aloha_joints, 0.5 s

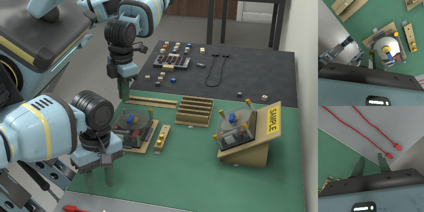R joints 147 72 -111 131 -84 87 98, 390 -318 72, 0 0 -100, -65 -76 0, 39. L joints 140 25 -96 132 -77 81 149, 330 66 96, 1 0 -100, 70 -71 0, 12. Torso joints 320. Base. Camera 715 -1060 765, -20 83 -51, 97 23 0
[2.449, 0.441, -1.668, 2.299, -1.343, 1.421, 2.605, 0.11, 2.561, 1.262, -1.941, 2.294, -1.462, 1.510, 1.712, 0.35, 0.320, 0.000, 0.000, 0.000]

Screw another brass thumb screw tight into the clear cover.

[2.438, 0.442, -1.710, 2.319, -1.377, 1.384, 2.690, 0.00, 2.560, 1.262, -1.942, 2.295, -1.463, 1.509, 1.713, 0.35, 0.321, 0.000, 0.000, 0.000]
